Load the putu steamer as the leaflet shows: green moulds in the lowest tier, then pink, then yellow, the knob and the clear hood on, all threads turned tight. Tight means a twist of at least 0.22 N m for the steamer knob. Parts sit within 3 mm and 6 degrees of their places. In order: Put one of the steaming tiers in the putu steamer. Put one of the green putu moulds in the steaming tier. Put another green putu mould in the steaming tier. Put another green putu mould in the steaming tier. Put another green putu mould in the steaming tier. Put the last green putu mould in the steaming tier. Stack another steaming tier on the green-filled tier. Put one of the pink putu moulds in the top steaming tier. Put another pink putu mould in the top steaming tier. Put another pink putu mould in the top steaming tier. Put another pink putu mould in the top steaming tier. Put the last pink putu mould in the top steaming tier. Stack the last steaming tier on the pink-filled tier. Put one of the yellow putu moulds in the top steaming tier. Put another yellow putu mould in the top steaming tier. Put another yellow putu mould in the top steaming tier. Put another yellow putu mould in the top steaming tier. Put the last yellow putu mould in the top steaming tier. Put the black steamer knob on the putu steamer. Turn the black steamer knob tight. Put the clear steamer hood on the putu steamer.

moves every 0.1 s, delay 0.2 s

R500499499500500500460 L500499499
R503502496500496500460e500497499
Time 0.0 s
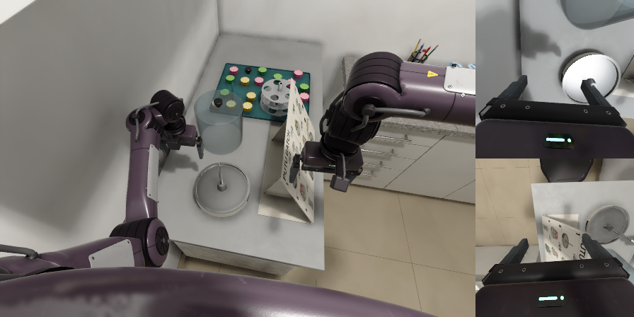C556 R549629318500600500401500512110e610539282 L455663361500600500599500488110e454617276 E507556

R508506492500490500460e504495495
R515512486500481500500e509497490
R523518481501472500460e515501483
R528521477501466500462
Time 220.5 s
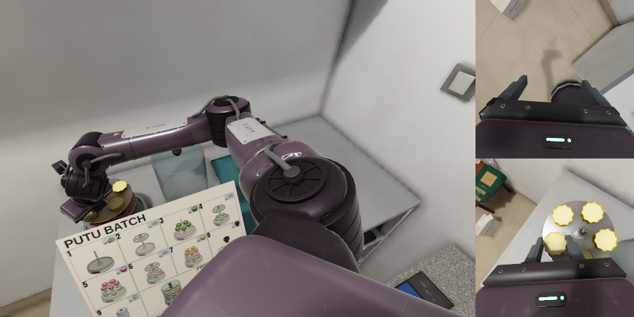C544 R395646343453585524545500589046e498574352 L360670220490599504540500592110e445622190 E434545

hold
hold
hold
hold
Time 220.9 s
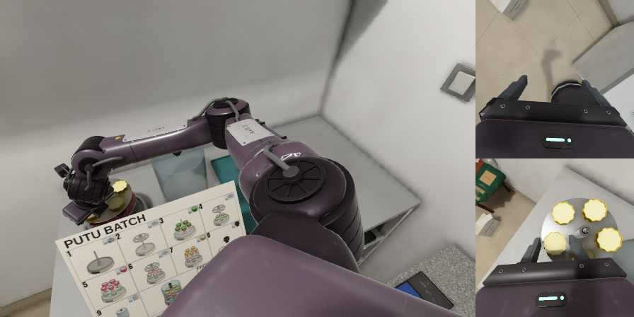C544 R395648343453585524545500589057e498575352 L360670220490599504540500592110e445622190 E434545

hold
hold
R502499500
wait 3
R501492499500500500504
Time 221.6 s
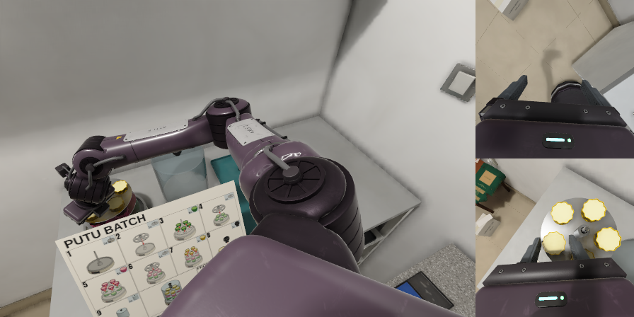C544 R395648343453585524545500589057e499575352 L360670220490599504540500592110e445622190 E434545

R501484499
R504474501
R509465503
R520461508
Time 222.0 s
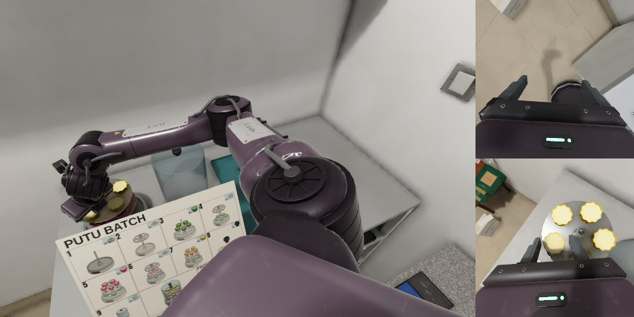C544 R395643344453585524545500589057e499574352 L360670220490599504540500592110e445622190 E434545

R529461513500501500490
R537468518500502499500
R542475522500503499500
R545482525500504499500
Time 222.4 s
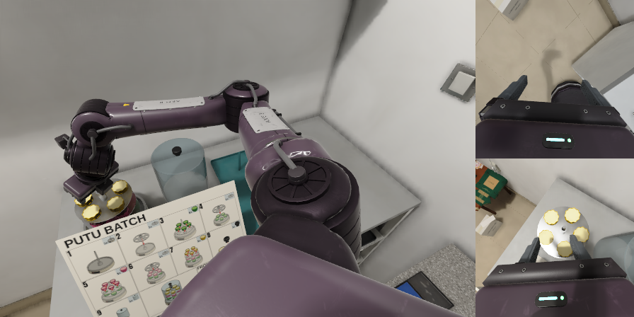C544 R405627348453585524546500589061e506568356 L360670220490599504540500592110e445622190 E434545

R547488527500506499500
R547494527499508499500
R546498527499509499500
R546500528500509499500
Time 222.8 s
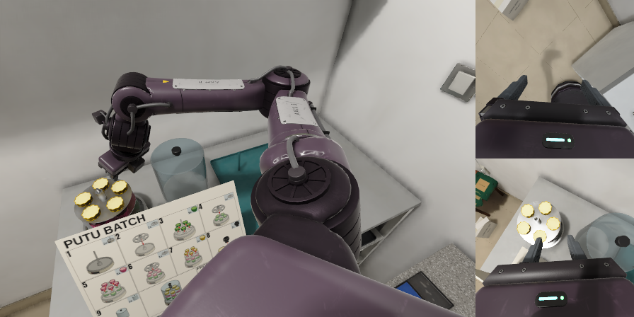C544 R422620358455585527551500586051e525561357 L360670220490599504540500592110e445622190 E434545

R547503528500510499500
R547505528499512499500
R547507527499512499500
R547507527499512499500
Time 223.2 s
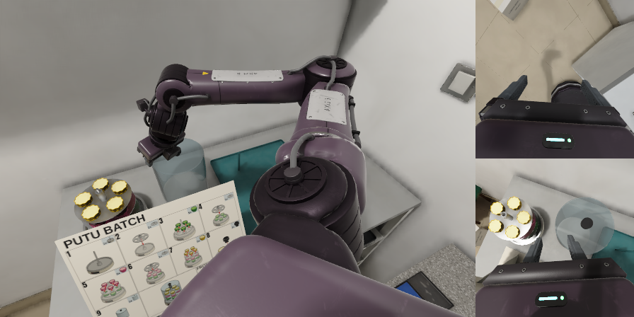C544 R445621373462586533565500576051e544555354 L359669220490599504540500592110e444622190 E434545

R547508527499513499500e526489486
R547509527500514499500e523492486
R547509526500514500500
R548510525499514499500
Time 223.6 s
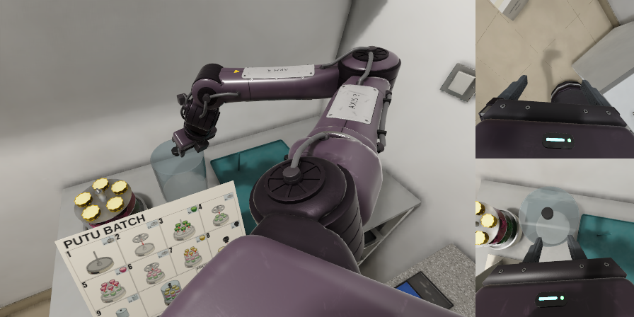C544 R466625386470587539579500561051e557549348 L359670220490599504540500592110e444622190 E434545

R548510525499514499500
R547510525499514500500
R548511525499514500500
R547511524499513499500
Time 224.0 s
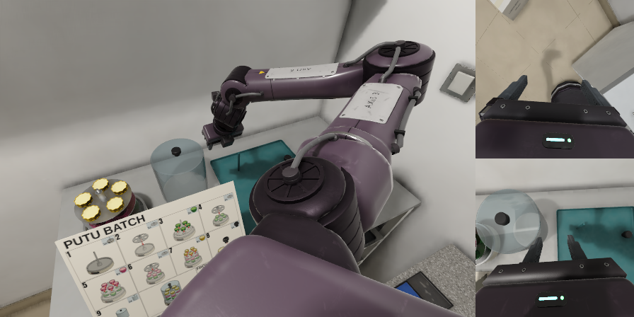C544 R487630398480588543590500543051e566544342 L359670220490599504540500592110e444622189 E434545

R547512523499513499500e504498496
R547513523499512500500e503500497
R547513524500512500500e502500498
R547515523500511500500e500503501
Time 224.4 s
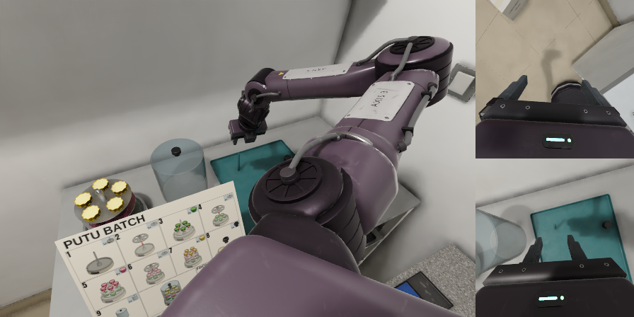C544 R508636410489589544597500523051e569541338 L359670220490599504540500592110e444622189 E434545

R545516522499510500500
R544518522500509500500
R544520521500508500500
R543523520500506500500
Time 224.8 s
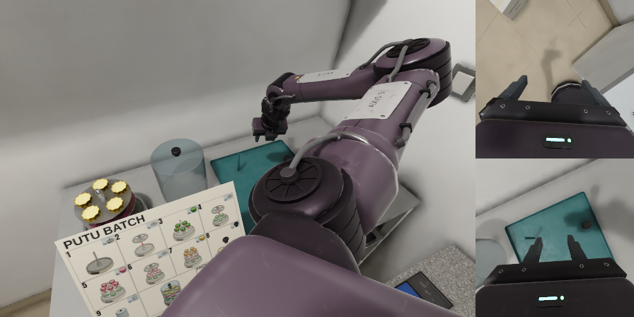C544 R526643419496590544600501509051e569542338 L359670220490599504540500592110e444622189 E434545

R541528519500505499500
R536533517500504500500
R530536514
R522535509501501500500
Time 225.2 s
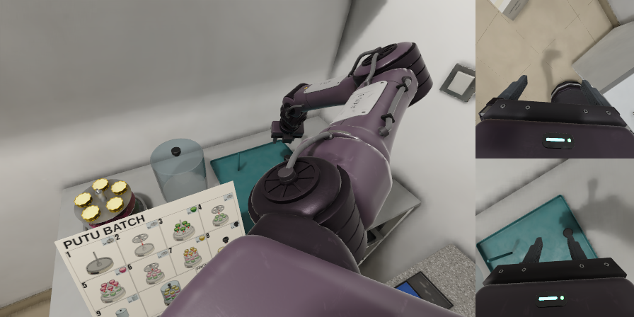C544 R547656430501590544600500498051e565545342 L359670220490599504540500592110e444622189 E434545

R513532504
R505523501
R501515499
R501507498
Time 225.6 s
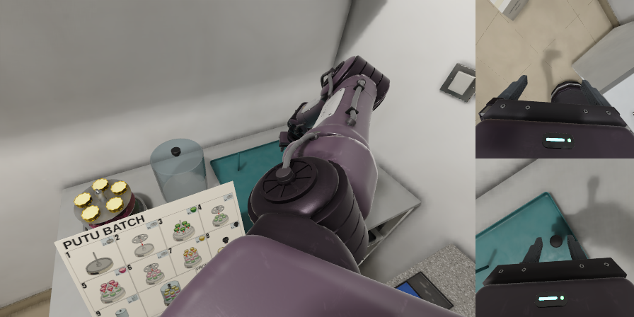C544 R555672434501590544600500496051e555554349 L359670219490599504540500592110e444622189 E434545

hold
hold
hold
hold
hold
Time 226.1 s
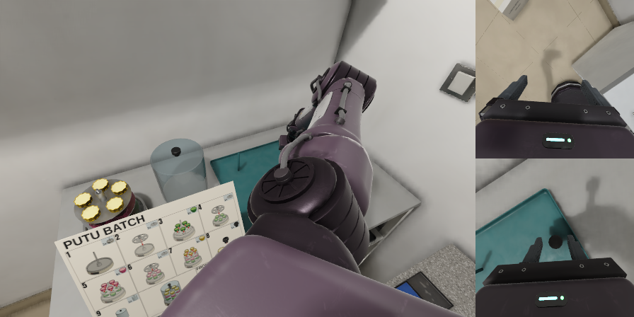C544 R556674435501590544600500496051e551557351 L359670219490599504540500592110e444622189 E434545

hold
R500499498
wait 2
R500500499500502500500
R500503499500505500500
R501507499500508500500
R502509499501511500500
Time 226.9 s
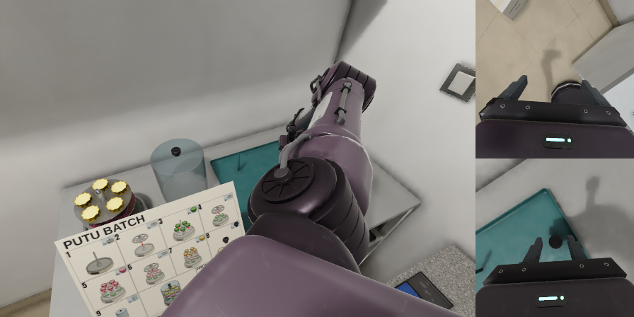C544 R555675435502590544600500495051e551557351 L359670220490599504540500592110e444622189 E434545

R501511498500512500500
R500510498500511500500
R501507498500508499500
R501503499500505499500
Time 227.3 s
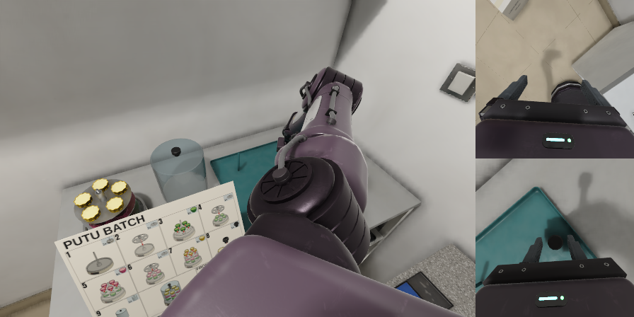C544 R556679435508590543598501480051e546560353 L359670219490599504540500592110e444622189 E434545

R500501498500503500500
hold
hold
R500499499500500500477
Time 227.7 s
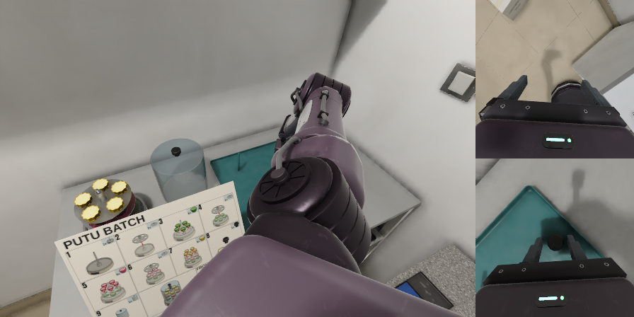C544 R556682434513590542596500471051e543563353 L359670219490599504540500592110e444622189 E434545

hold
hold
hold
R501498498
hold
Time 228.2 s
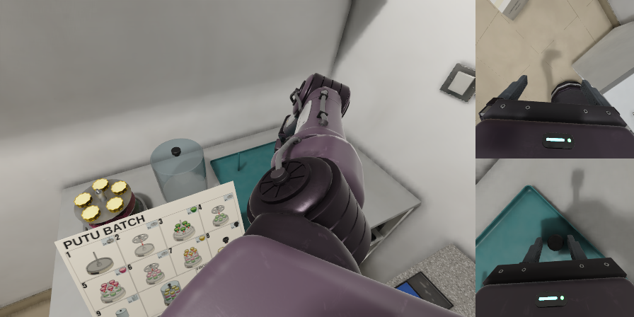C544 R556682435513590542596500471051e543563353 L359670219490599504540500592110e444622189 E434545

hold
hold
hold
hold
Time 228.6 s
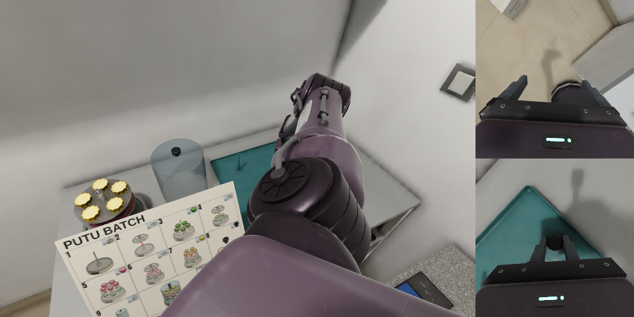C544 R556682434513590542596500471032e543563353 L359670219490599504540500592110e444622189 E434545

R500497499501500500494
R500488499
R499477498
R492464495
R482456493
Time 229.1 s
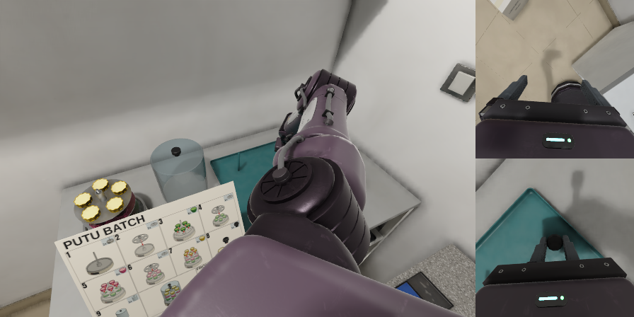C544 R556679434513589543596500471032e545561353 L359670219490599504540500592110e444622189 E434545

R472456490499499500500
R464460489499497500500
R459464488500495500500
R456468486500494500500
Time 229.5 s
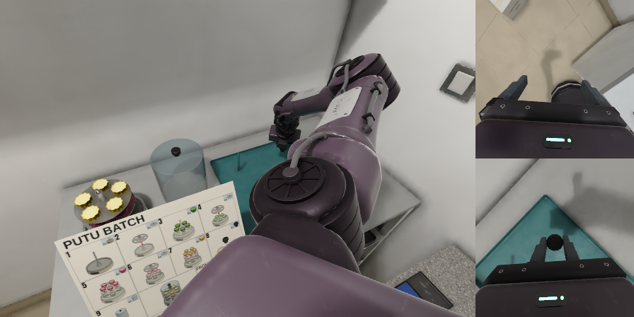C544 R548663432513590543596500471032e558552347 L359670219490599504540500592110e444622189 E434545

R454471485500492500500
R454474484500490500500
R453476482500489500500
R451477481500487500500
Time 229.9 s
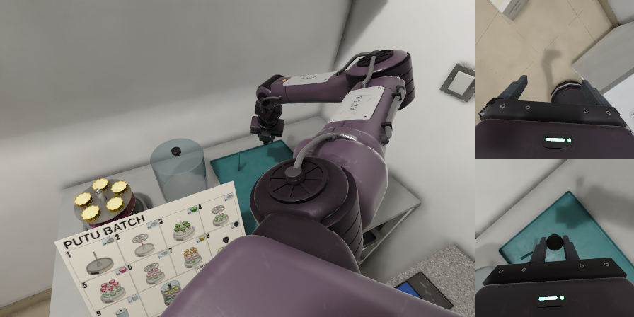C544 R526647426508589544599500483032e563549344 L359670220490599504540500592110e444622189 E434545

R451478481499486500500
R451480480499485500500
R451482478500484501500
R451482477500483501500
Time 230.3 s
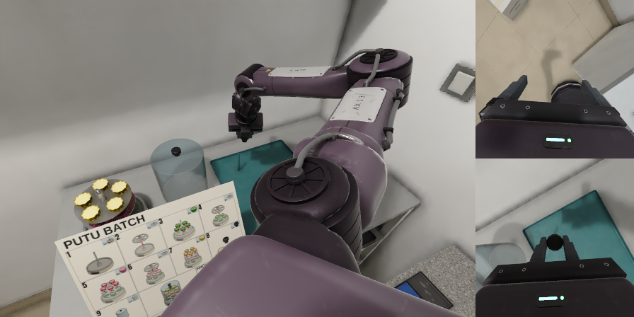C544 R504637418499590544600500503032e562548345 L359670220490599504540500592110e444622189 E434545

R452482476500482500500
R452483476500482500500
R451484475500482500500
R451485473500482500500
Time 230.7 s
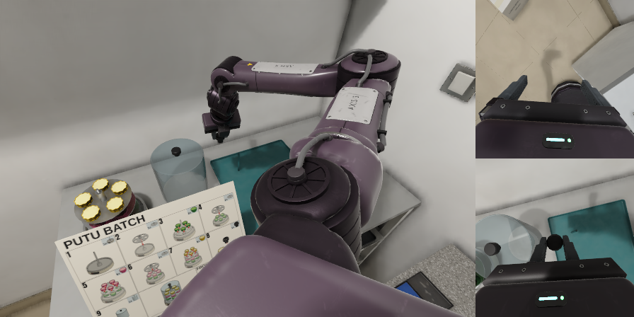C544 R485631409488590543596500526032e558550347 L359670220490599504540500592110e444622189 E434545

R452485472500481500500
R453485472500481500500
R453486471500482500500
R453486471500483501500
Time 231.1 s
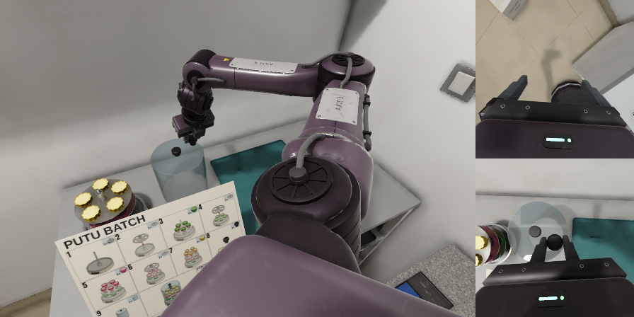C544 R461623396476590537583500556032e550553351 L359670220490599504540500592110e444622189 E434545

R453487471500483501500
R454488470500483500500
R453489469500484500500
R453491469500485500500e458504505
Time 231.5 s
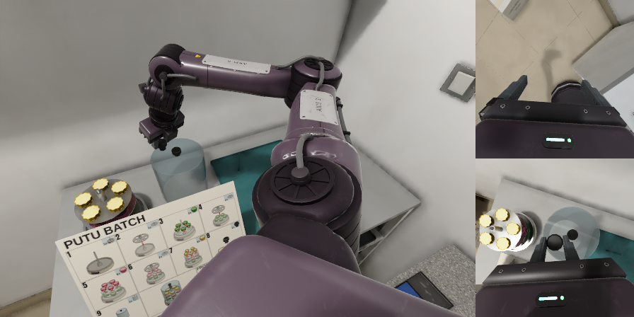C544 R439618384466590529565500576032e538556356 L359670220490599504540500592110e444622189 E434545

R454494469500487500500
R454496469500488501500
R455503469500489501500
R457510471500491500500
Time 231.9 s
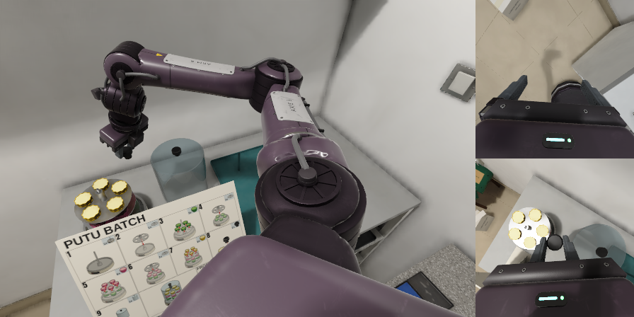C544 R418615370461590520546500589032e521558358 L359670220490599504540500592110e445622189 E434545

R463522474500494500500
R471531479501497501500
R484529488501499501500
R496521495
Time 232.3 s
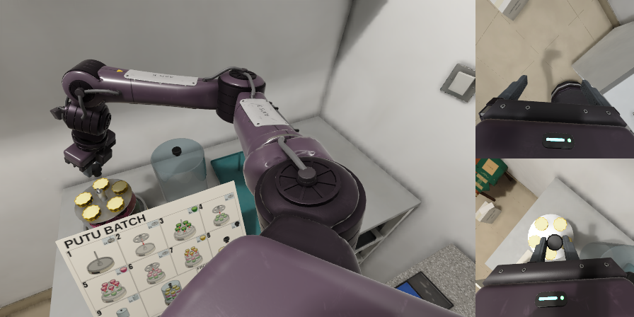C544 R400622359459590515535500594032e504562356 L360670220490599504540500592110e445622190 E434545

R501511498
R502503499
hold
hold
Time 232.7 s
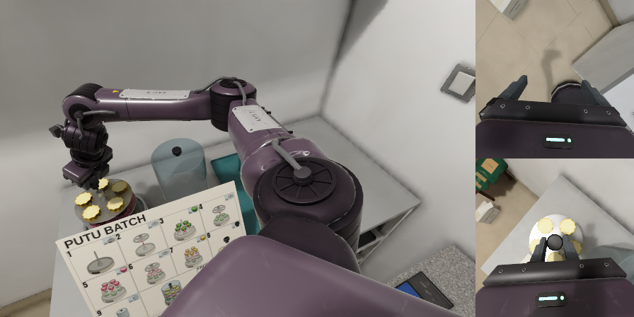C544 R397630357459590516535500594032e500566354 L360670220490599504540500592110e445622190 E434545

hold
hold
hold
hold
hold
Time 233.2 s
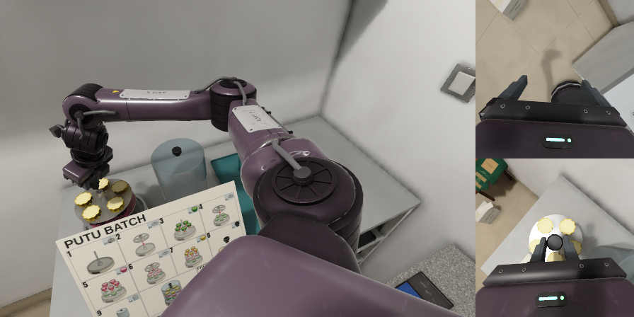C544 R397630357459590516535500594032e500566354 L360670220490599504540500592110e445622190 E434545

R501499499
R501501499
R502503499499500499500
R502504498
R502505498
R501505499
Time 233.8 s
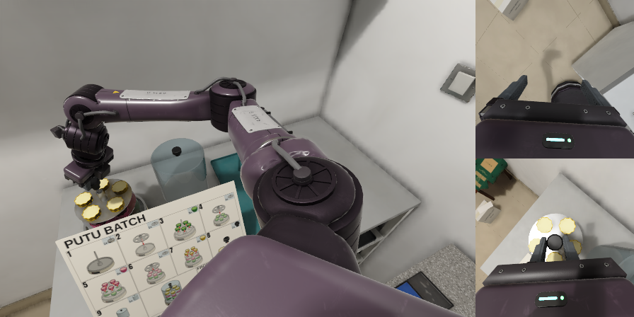C544 R397631357459590515535500594032e500566354 L360670220490599504540500592110e445622190 E434545

R501504499
R501504498
R501503499
R501502499
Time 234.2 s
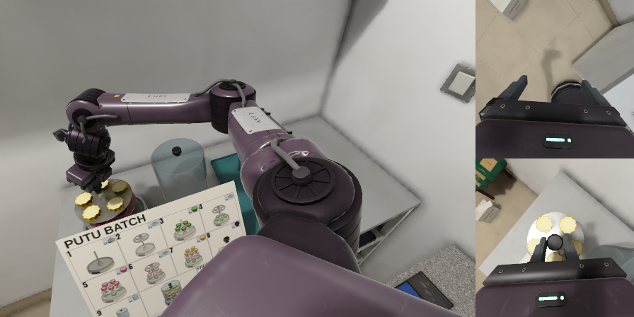C544 R397634357459590515535500594032e500567354 L360670220490599504540500592110e445622190 E434545

R501503499
hold
R501499499
hold
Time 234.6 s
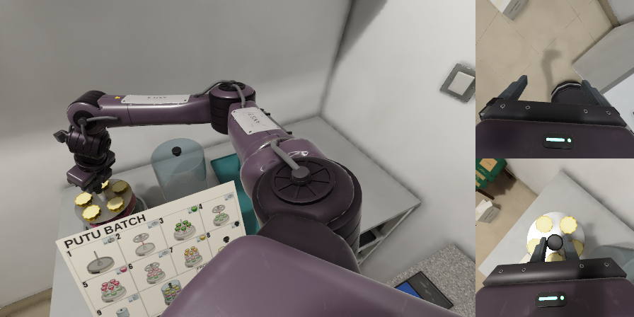C544 R397635357459590515535500594032e499567354 L360670220490599504540500592110e445622190 E434545

hold
hold
hold
hold
R502499500501507501500
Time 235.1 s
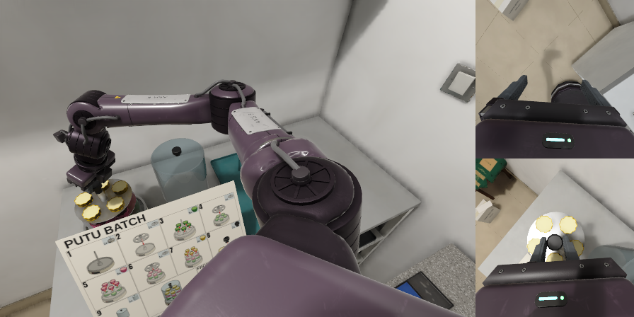C544 R397635357459590515535500594032e500567354 L360670220490599504540500592110e445622190 E434545

R502499500501515501500
R502499500500518500500
R502499500500518500500
R502499499500518500500
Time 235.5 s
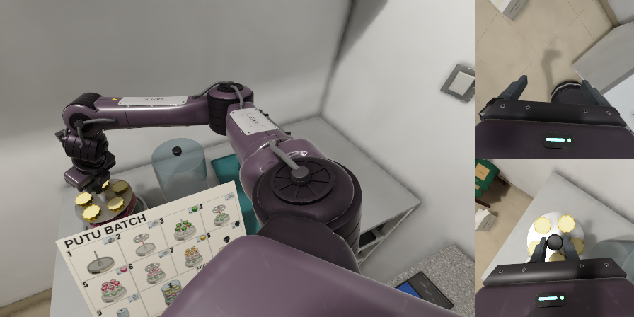C544 R398635357461590521548500588032e499568354 L360670220490599504540500592110e445622190 E434545

R502499499500518500500
R502500499500518500500
R502500499500518500500
R502500499500518500500e480497491
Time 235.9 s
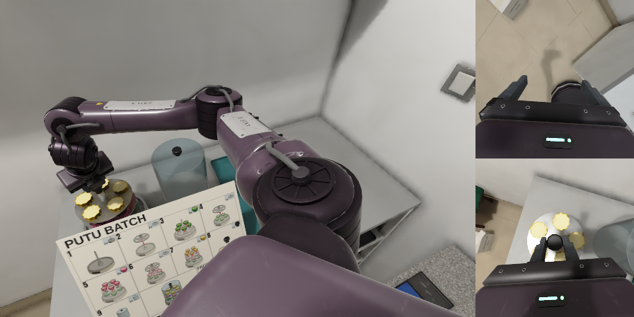C544 R398635357469590531571500571032e493568351 L360670220490599504540500592110e445622190 E434545

R502500499500516500500e481493492
R502500499500510500500
hold
hold
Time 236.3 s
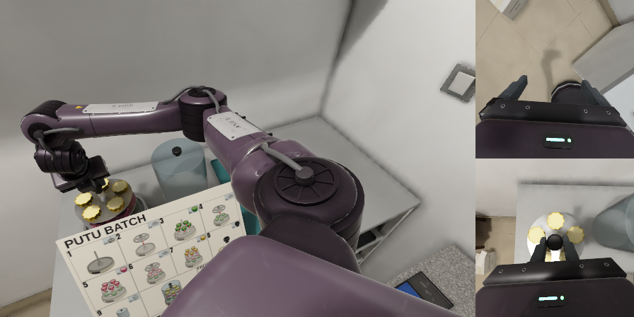C544 R398634357478590538586500551032e486567348 L360670220490599504540500592110e445622190 E434545

hold
R502500499500500500513
hold
hold
R501499499
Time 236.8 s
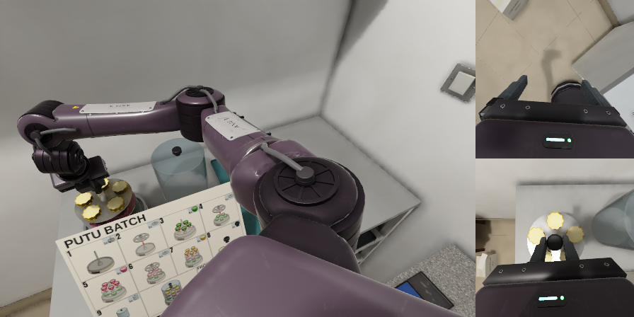C544 R398634357478590538587500549032e485567348 L360670220490599504540500592110e445622190 E434545

hold
hold
R500499499499489499500e505492504
R500499498495471496500
R501499498493459493500
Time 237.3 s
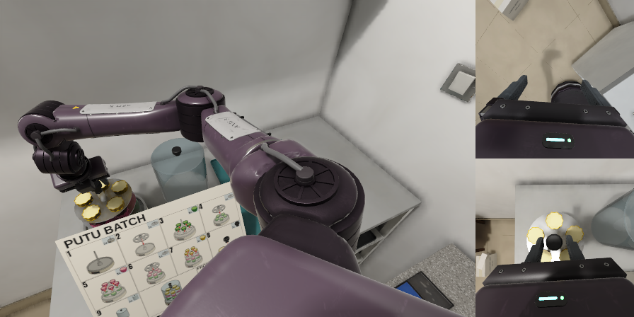C544 R398635357478590538587500549045e485567348 L360670220490599504540500592110e445622190 E434545

R501500498494455492500
R501500498495455492500e497490500
R501500498497455491500
R500499497499455491500
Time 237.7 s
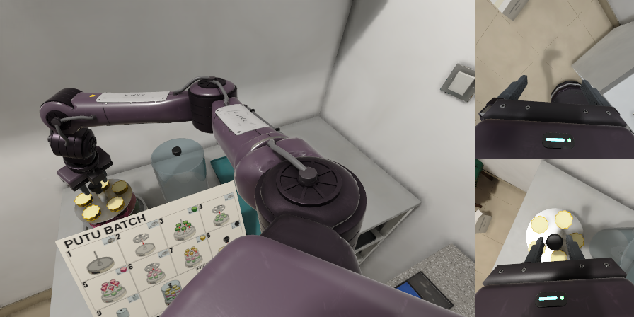C544 R397635357472595516548499588045e490563351 L360670220490599504540500592110e445622190 E434545

R501500496500455490500e467482484
R502499497502455490500e463472479
R502497499504455491500e462472473
R503497500506455492500
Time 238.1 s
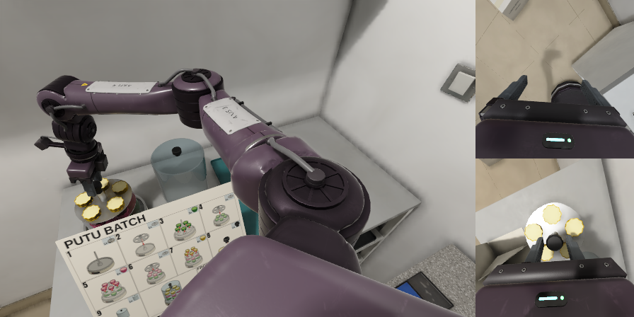C544 R398636356482598497480500598045e483557347 L360670220490599504540500592110e445622189 E434545

R502497500507455493500
R503499499506466495500
R503500499503484498500
hold
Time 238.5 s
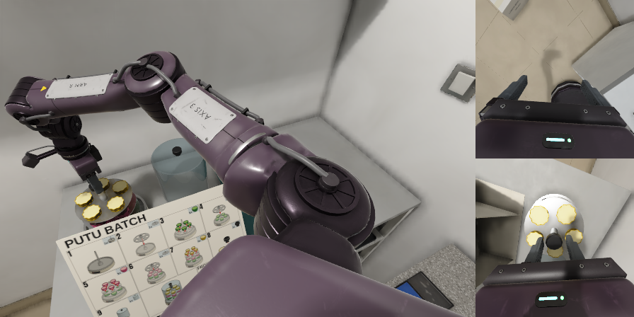C544 R398635357498600498421499562045e470548338 L360670220490599504540500592110e445622190 E434545

hold
hold
hold
hold
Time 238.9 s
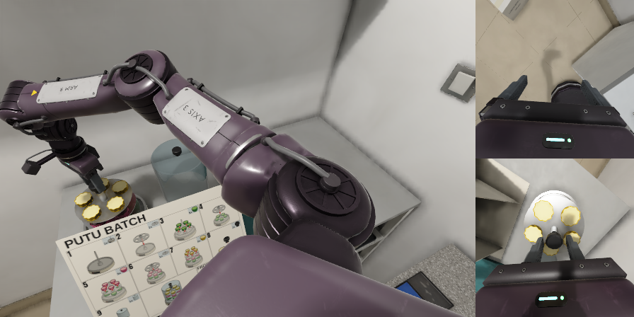C544 R398635357500600500413499550045e469547337 L360670220490599504540500592110e445622190 E434545

R503499498
hold
hold
R502500498
hold
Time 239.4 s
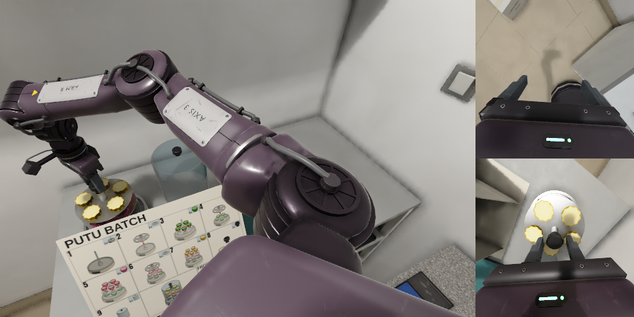C544 R399635357500600500414500550045e469547337 L360670220490599504540500592110e445622190 E434545

R502499498500500500482
R502499499
hold
hold
hold
